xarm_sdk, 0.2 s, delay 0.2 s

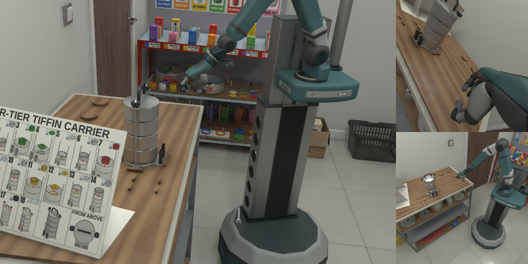R 91 -512 1029, 0 -7 -100, 3 -100 7, 14, tips 17 26 107, 18 68 108, 6 43 74. Base. Camera 1556 -888 1620, -86 24 -45, 24 97 6
arm.set_servo_cartesian([91.5, -512.2, 1029.0, 175.9, 0.1, 1.9])
arm.set_gripper_position(126)
arm.move_thumb(16.8, 26.3, 106.8)
arm.move_index(17.5, 67.5, 107.6)
arm.move_middle(5.8, 43.5, 74.2)
base.move(0.0, 0.0, 0.0)

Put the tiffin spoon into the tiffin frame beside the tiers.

arm.set_servo_cartesian([92.0, -512.2, 1028.9, 175.9, 0.1, 1.9])
arm.set_gripper_position(125)
arm.move_thumb(16.9, 26.4, 106.8)
arm.move_index(17.5, 67.6, 107.6)
arm.move_middle(6.0, 43.5, 74.5)
base.move(-114.1, -4.5, 4.6)
